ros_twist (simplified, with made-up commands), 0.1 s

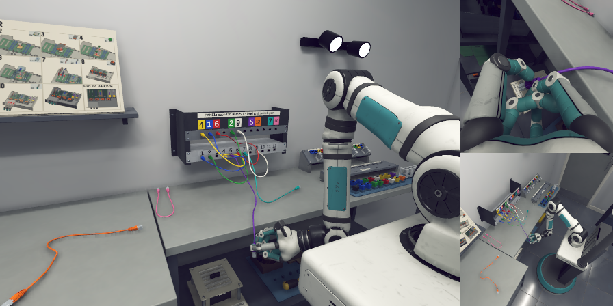R 491 101 811, 62 71 -34, 57 -70 -42, 21, tips 0 -19 132, -14 5 115, 11 14 132, -11 15 133, 20 7 90. Base. Camera -78 449 1308, 87 -40 -27, -41 -91 2

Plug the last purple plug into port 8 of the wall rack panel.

twist: {linear: {x: 0.000, y: 0.000, z: 0.000}, angular: {x: 0.00, y: 0.00, z: 0.00}}
gripper: {position: 0.021}
thumb: {thumb_x: 0.000, thumb_y: 0.000, thumb_z: 0.000}
index: {index_x: 0.000, index_y: 0.000, index_z: 0.000}
middle: {middle_x: 0.000, middle_y: 0.000, middle_z: 0.000}
ring: {ring_x: 0.000, ring_y: 0.000, ring_z: 0.000}
little: {little_x: 0.000, little_y: 0.000, little_z: 0.000}
cmd_vel: {linear: {x: 0.000, y: 0.000}, angular: {z: 0.00}}
